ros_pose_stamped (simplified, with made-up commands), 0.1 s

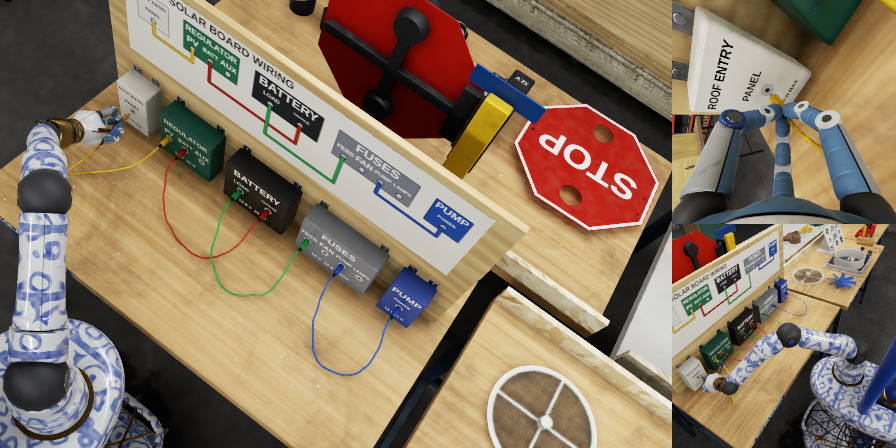R 659 395 84, 82 -3 -57, -57 1 -82, 4, tips 0 -10 145, 8 2 146, -10 4 146. Base. Camera -23 -411 1523, 49 12 -86, 55 -81 21
pose: {position: {x: 0.6585, y: 0.3950, z: 0.0837}, orientation: {x: -0.619, y: 0.636, z: -0.334, w: 0.317}}
gripper: {position: 0.0038}
thumb: {thumb_x: 0.0000, thumb_y: -0.0104, thumb_z: 0.1451}
index: {index_x: 0.0081, index_y: 0.0022, index_z: 0.1460}
middle: {middle_x: -0.0102, middle_y: 0.0039, middle_z: 0.1463}
base: {forward: 0.0000, left: 0.0000, turn_left: 0.000}

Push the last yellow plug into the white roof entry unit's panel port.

pose: {position: {x: 0.6668, y: 0.3947, z: 0.0825}, orientation: {x: -0.615, y: 0.633, z: -0.340, w: 0.324}}
gripper: {position: 0.0000}
thumb: {thumb_x: 0.0000, thumb_y: -0.0080, thumb_z: 0.1437}
index: {index_x: -0.0005, index_y: 0.0000, index_z: 0.1420}
middle: {middle_x: -0.0012, middle_y: 0.0000, middle_z: 0.1414}
base: {forward: 0.0002, left: 0.0000, turn_left: 0.000}
